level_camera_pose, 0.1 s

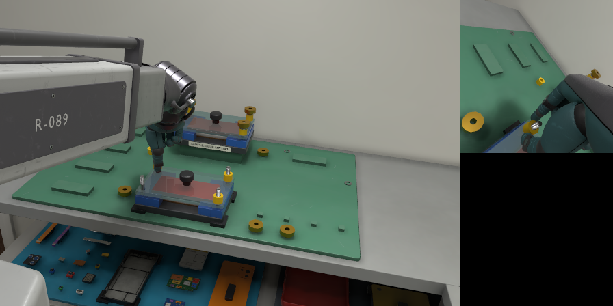R -124 467 818, 0 100 0, -22 0 98, 3, tips 16 30 122, 16 64 123, 7 32 73, -8 29 66, -17 31 58. Base. Camera 536, 3 47 88, 100 -5 0
R469617455500600500478500598003t500500500i500500500m500500500r500500500l500500500 B500500500

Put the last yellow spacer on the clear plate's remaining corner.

R469614455500600500478500598016t499491500i499509501m499502509r500501507l500500507
